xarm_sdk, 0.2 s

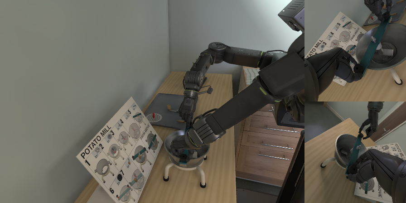R 452 123 995, 0 -3 -100, 11 99 -3, 18, tips 12 19 105, 13 61 105, 5 38 53, -8 35 47, -19 35 43. L 439 336 994, 0 0 -100, -91 41 0, 17, tips 12 -19 104, 13 -60 106, 5 -38 53, -9 -36 47, -18 -35 43. Base. Camera 340 841 1498, 33 -82 -47, -94 -33 -7
right.set_servo_cartesian([451.7, 123.3, 994.7, -178.3, 0.5, 173.4])
right.set_gripper_position(186)
right.move_thumb(12.2, 19.3, 104.5)
right.move_index(12.8, 60.9, 105.2)
right.move_middle(5.2, 38.2, 52.5)
right.move_ring(-8.3, 35.3, 47.4)
right.move_little(-18.6, 35.5, 42.8)
left.set_servo_cartesian([439.0, 335.8, 994.1, -179.8, -0.2, -114.4])
left.set_gripper_position(182)
left.move_thumb(11.6, -19.0, 103.9)
left.move_index(12.7, -60.0, 105.8)
left.move_middle(5.4, -37.8, 52.7)
left.move_ring(-8.8, -35.6, 47.1)
left.move_little(-18.2, -34.8, 42.7)
base.move(0.0, 0.0, 0.0)

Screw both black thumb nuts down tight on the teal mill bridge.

right.set_servo_cartesian([451.4, 124.7, 994.6, -179.7, -0.1, 209.5])
right.set_gripper_position(167)
right.move_thumb(12.2, 21.8, 104.5)
right.move_index(12.4, 58.9, 105.3)
right.move_middle(5.2, 36.7, 59.0)
right.move_ring(-8.3, 34.3, 51.9)
right.move_little(-18.1, 33.5, 47.3)
left.set_servo_cartesian([437.7, 337.3, 994.2, -179.9, 0.0, -78.3])
left.set_gripper_position(176)
left.move_thumb(11.9, -19.9, 103.8)
left.move_index(12.7, -56.6, 105.8)
left.move_middle(5.4, -37.3, 57.6)
left.move_ring(-8.9, -34.7, 51.0)
left.move_little(-17.5, -33.8, 46.1)
base.move(0.0, -0.1, 0.0)
